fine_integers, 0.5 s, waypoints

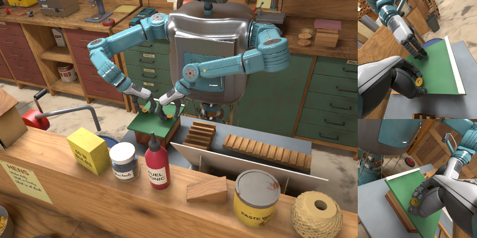R 435 -166 121, 0 1 -100, -29 96 1, 28, tips 15 25 124, 24 68 126, 6 68 125. L 437 -48 119, 0 1 -100, -52 86 1, 28, tips 15 -25 125, 24 -68 125, 6 -68 125. Base. Camera 1220 353 835, -69 -32 -64, -37 93 -6
43503,-16612,12060,-4522,31065,119,2762,1531,2546,12432,2371,6791,12561,618,6827,12490,43667,-4819,11876,8410,-30267,-218,2780,1488,-2496,12463,2398,-6769,12488,641,-6783,12497,0,0,0

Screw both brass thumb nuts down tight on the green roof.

43543,-16514,12021,-14428,27839,-19,1856,1532,3046,12432,2371,6341,12561,618,6427,12490,43827,-4943,12017,18064,-25754,17,1863,1487,-3097,12463,2398,-6421,12548,641,-6324,12557,1,0,0
